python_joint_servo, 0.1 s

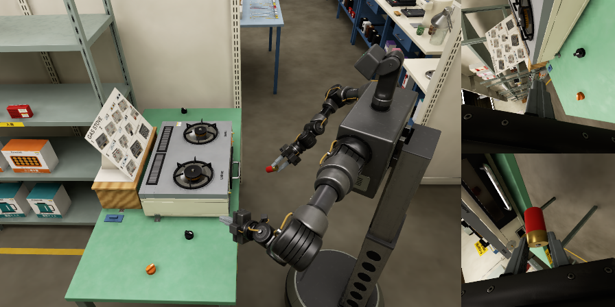R joints 55 36 -105 115 2 -32 -10, 444 -18 951, 42 71 -57, -56 -29 -77, 32. L joints 22 100 -92 132 52 -14 -51, 396 498 1118, 94 -10 -33, -26 43 -86, 0. Torso joints 886. Base. Camera -103 1110 2120, 45 -61 -65, -82 -57 -4
right.servo_j([0.954, 0.622, -1.829, 2.002, 0.034, -0.563, -0.179])
right.gripper.move(0.032)
left.servo_j([0.385, 1.748, -1.608, 2.298, 0.914, -0.240, -0.884])
left.gripper.move(0.000)
torso.move(0.886)
base.move(0.000, 0.000, 0.000)

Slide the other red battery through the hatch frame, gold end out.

right.servo_j([0.936, 0.482, -1.853, 1.870, 0.104, -0.491, -0.412])
right.gripper.move(0.000)
left.servo_j([0.385, 1.748, -1.607, 2.297, 0.913, -0.239, -0.882])
